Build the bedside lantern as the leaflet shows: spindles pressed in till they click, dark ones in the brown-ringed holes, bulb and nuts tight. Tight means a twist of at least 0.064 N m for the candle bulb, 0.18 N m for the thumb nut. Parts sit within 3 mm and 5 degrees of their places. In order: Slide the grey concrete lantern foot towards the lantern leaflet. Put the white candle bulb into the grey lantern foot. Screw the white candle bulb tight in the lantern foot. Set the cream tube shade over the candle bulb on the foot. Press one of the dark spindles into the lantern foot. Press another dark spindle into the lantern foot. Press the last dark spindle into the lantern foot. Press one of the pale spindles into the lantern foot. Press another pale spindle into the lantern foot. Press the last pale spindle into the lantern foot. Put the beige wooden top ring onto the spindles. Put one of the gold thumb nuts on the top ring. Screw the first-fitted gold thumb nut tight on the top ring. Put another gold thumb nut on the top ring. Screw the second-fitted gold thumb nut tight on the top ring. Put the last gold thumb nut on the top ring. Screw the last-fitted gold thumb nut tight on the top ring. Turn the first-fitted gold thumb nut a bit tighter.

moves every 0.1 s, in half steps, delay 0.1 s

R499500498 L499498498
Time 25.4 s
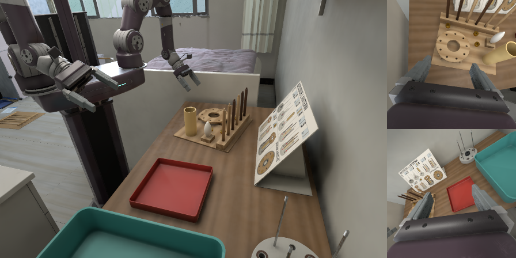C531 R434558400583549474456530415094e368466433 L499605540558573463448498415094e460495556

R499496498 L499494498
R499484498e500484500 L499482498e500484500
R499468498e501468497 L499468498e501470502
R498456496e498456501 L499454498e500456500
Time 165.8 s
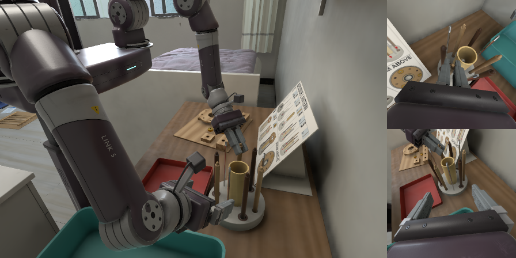C531 R505593335548557567581500442094e444509328 L533602384533563430410500457013e499499432

hold
hold
hold
L498496501500500500514
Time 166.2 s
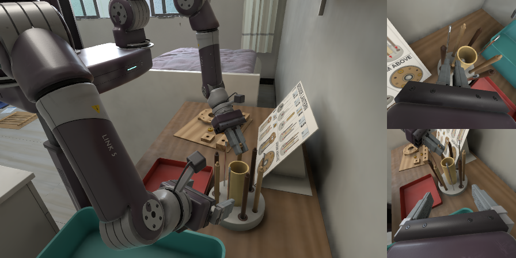C531 R505592335548557567581500442094e444508328 L533602384533564430410500457013e499498432

hold
L495500503
hold
hold
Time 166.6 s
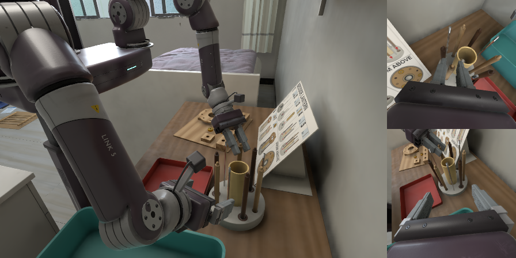C531 R505592335548557567581500442094e444508328 L533601384533563430410500457027e499498432

hold
L496504537503496501500
L493510574505490502540
L495522597506486504540
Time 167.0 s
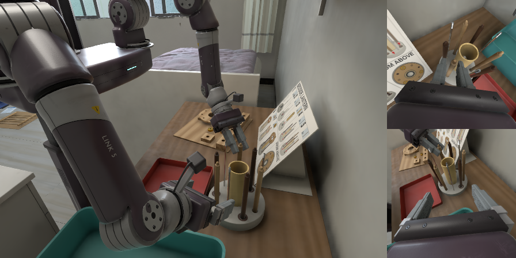C531 R505592335548557567581500442094e444508328 L533603389534565432411500455027e499498434

L500536606506482504540
L502544607506478504515
L507544607505476502500
L509540608505474502500
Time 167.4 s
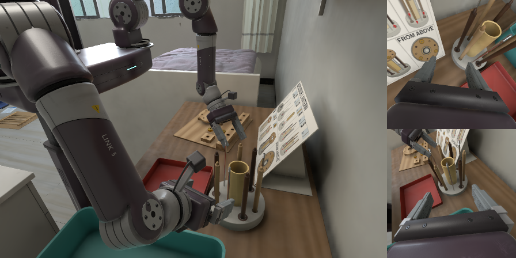C531 R505592335548557567581500442094e444508328 L533610411541568439417499444072e501501446

L510538610504472505500
L513536611504470505500
L516532612505468502500
L518530613505466502500
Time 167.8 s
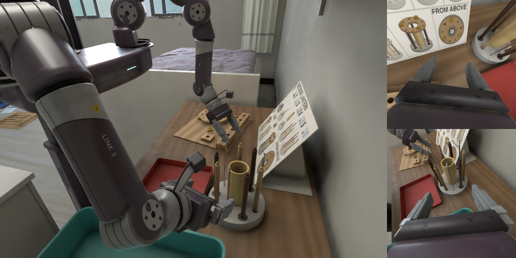C531 R505592335548557567581500442094e444508328 L536618434550571450430499428072e502508461

L518528613504466505500
L516526614504468505500
L515522615504468503500
L513520616504466503500
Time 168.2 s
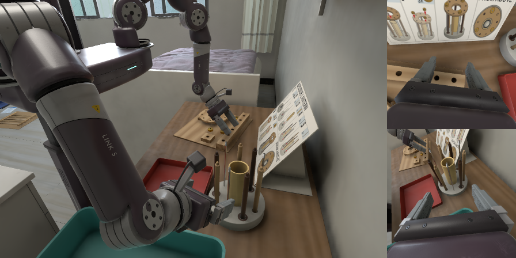C531 R505592335548557567581500442094e444508328 L540624458558573464449498414072e500513475

L509518617504468503500
L506514619504468503500
L497512619504468503500
L483506614504468503500
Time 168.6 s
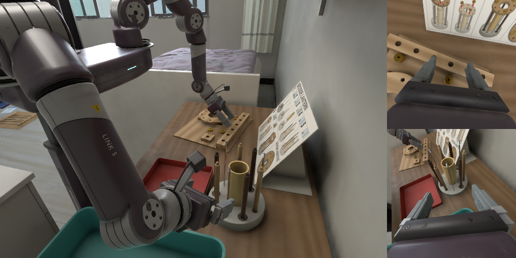C531 R505592335548557567581500442094e444508328 L541628483563575479470499405072e496517488

L466500607501468502500
L448492591501470502500
L436492570503472501500
L441504543503480501500
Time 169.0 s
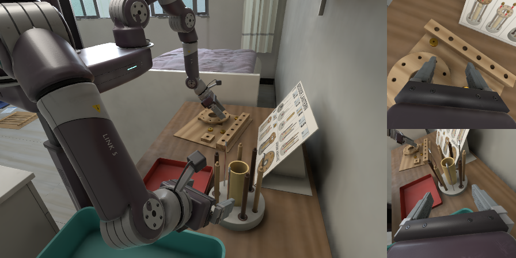C531 R505592335547557567581500442094e444508328 L533628504565576493491498400072e488517498

L457516521501488502500
L476514509501494502500
L490506502
hold
